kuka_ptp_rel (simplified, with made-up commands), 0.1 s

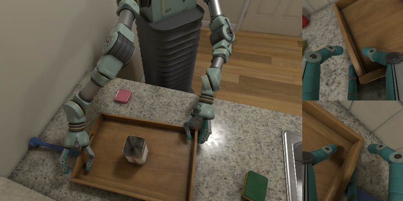R joints 93 25 128 68 123 48 158, 564 -722 38, 63 -41 -66, -53 -85 2, 66, tips 0 -44 147, 37 21 147, -32 17 146. L joints 62 -12 -68 45 -150 36 -78, 689 -236 39, 60 -60 -53, -65 -75 11, 44, tips 0 30 147, 27 -14 146, -25 -15 146. Torso joints 433. Camera 877 -477 730, -54 19 -82, 44 89 -8

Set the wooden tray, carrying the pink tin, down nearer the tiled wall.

R: PTP_REL {A1 -0.04, A2 0.08, A3 0.04, A4 -0.17, A5 -0.10, A6 -0.08, A7 0.16}
R: GRIP(122.5)
R: SET_thumb({thumb_x 0.0, thumb_y -3.7, thumb_z -0.2})
R: SET_index({index_x 3.6, index_y 2.0, index_z 0.2})
R: SET_middle({middle_x -8.7, middle_y 5.8, middle_z -2.2})
L: PTP_REL {A1 0.04, A2 -0.16, A3 -0.01, A4 -0.25, A5 0.08, A6 -0.07, A7 -0.09}
L: GRIP(47.5)
